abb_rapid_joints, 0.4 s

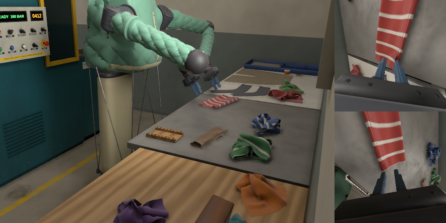R joints 73 7 -115 129 34 -111 47, 439 109 876, 62 -13 -77, 76 -15 63, 23. L joints 50 80 -94 144 9 -58 -12, 481 312 877, 62 -12 -78, -76 16 -63, 23. Torso joints 757. Base. Camera 1229 -1630 1393, -48 82 -32, 86 51 2
T_ROB_R: MoveAbsJ [73.4,6.8,-114.9,129.2,33.8,-110.9,47.3], vmax, fine, tool0;
T_ROB_R: g_MoveTo 22.6;
T_ROB_L: MoveAbsJ [50.0,79.5,-93.8,144.2,8.7,-58.1,-12.4], vmax, fine, tool0;
T_ROB_L: g_MoveTo 22.8;
Set_torso [756.7];
Set_base [0.0,0.0,0.0];

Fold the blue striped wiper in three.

T_ROB_R: MoveAbsJ [78.7,9.2,-110.6,131.1,47.1,-102.0,46.7], vmax, fine, tool0;
T_ROB_R: g_MoveTo 22.5;
T_ROB_L: MoveAbsJ [52.6,79.8,-93.0,144.8,17.1,-59.3,-16.2], vmax, fine, tool0;
Set_torso [755.6];
Set_base [-0.1,0.0,0.0];
